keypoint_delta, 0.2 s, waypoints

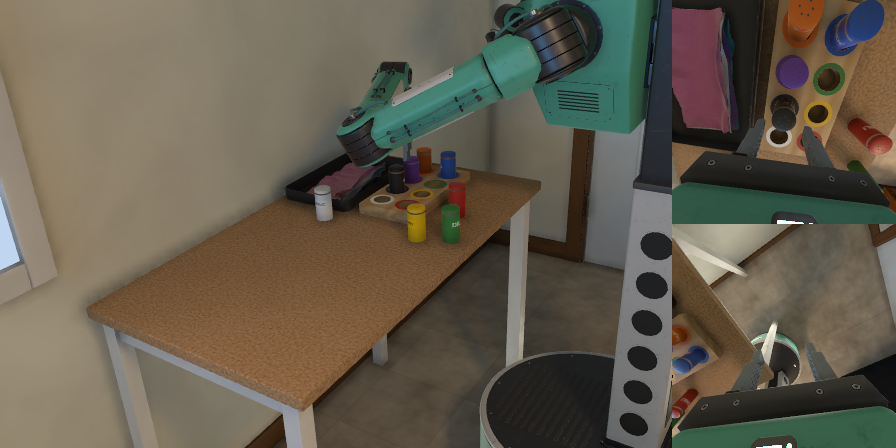R 461 577 2043, 0 100 0, 83 0 56, 61. L 110 648 1769, -2 100 0, 81 2 -58, 55. Base. Camera 779, -3 43 90, 100 8 0

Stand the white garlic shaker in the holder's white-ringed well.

R500500500 L469490492506499493498501499 B500499500
